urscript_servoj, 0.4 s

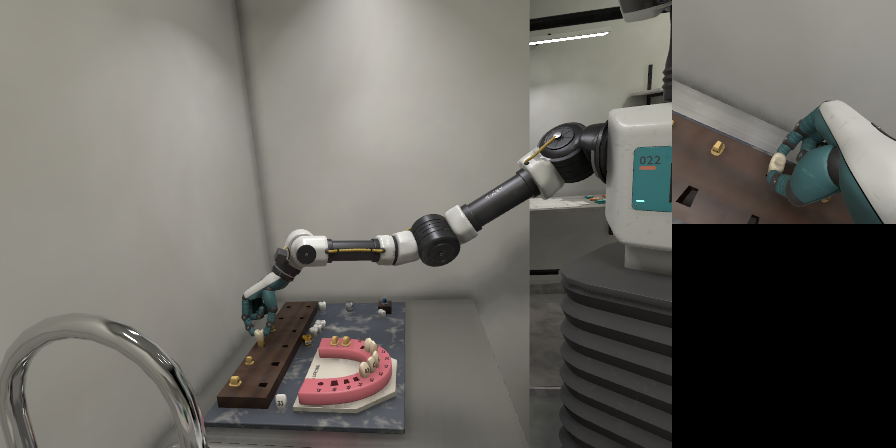R joints 41 39 51 30 -57 27, 578 -604 76, 22 22 -95, 72 -70 0, 8, tips 15 30 124, 15 62 125, 6 44 71, -10 41 62, -21 39 56. Torso joints 442. Base. Camera 891 244 486, -54 -82 -19, -82 56 -9
servoj([0.7098, 0.6782, 0.8885, 0.5217, -0.9918, 0.4641])
rq_move(233)
set_thumb([0.015, 0.030, 0.124])
set_index([0.015, 0.062, 0.125])
set_middle([0.006, 0.044, 0.071])
set_ring([-0.010, 0.041, 0.062])
set_little([-0.021, 0.039, 0.056])
set_torso([0.442])
set_base([0.000, 0.000, 0.0000])

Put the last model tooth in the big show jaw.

servoj([0.5187, 0.5971, 1.2957, 0.1978, -1.2291, 0.9936])
rq_move(255)
set_thumb([0.016, 0.044, 0.120])
set_index([0.017, 0.048, 0.120])
set_middle([0.007, 0.044, 0.066])
set_ring([-0.010, 0.041, 0.058])
set_little([-0.021, 0.040, 0.053])
set_base([0.000, 0.000, -0.0001])
